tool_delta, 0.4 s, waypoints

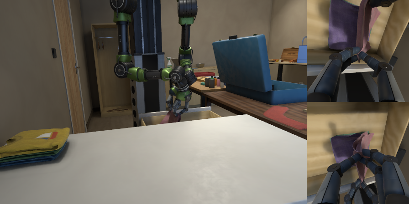R 131 344 1081, -27 96 1, -94 -27 -23, 0, tips 0 -1 143, 12 16 143, -12 8 148. L 106 344 1195, -26 95 -17, -90 -30 -30, 0, tips 0 10 145, 12 -3 147, -12 -5 146. Base. Camera 1149, -1 24 97, 100 4 0

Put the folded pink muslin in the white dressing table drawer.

R503466527495500501500t500518488i500495498m500475488 L499465526493499499500t500478488i500521489m500517491 B500500500
